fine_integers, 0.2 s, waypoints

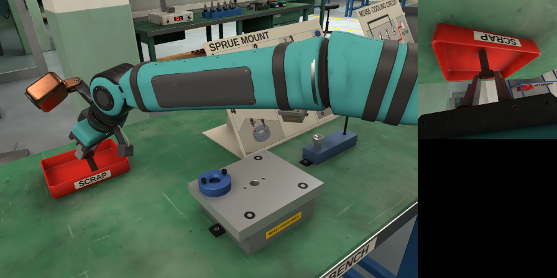R 1083 170 67, 66 10 -74, -16 99 0, 27. Camera 457 479 422, 56 -68 -48, -79 -60 -7
108332,17032,6708,-1951,24010,703,2745

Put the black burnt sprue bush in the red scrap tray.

110527,17449,5708,-1946,23997,711,2554
